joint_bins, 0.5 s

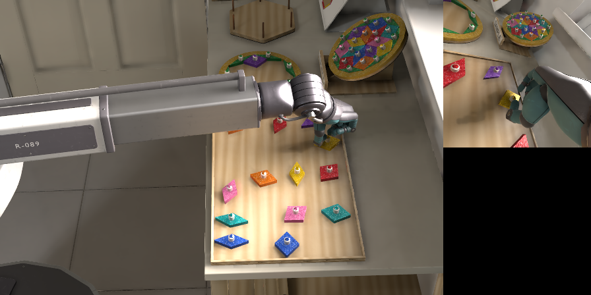R joints -21 90 266 26 -62 -47, 791 368 28, 0 1 -100, 49 87 1, 8, tips 18 29 104, 18 67 105, 6 36 86, -8 31 79, -18 32 70. Torso joints 511. Camera 874 -870 1154, -19 70 -68, 97 22 -4

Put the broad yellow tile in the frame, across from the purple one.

128 125 128 129 131 126 2 127 132 128 128 124 127 128 128 128 128 128 128 128 128 128 128
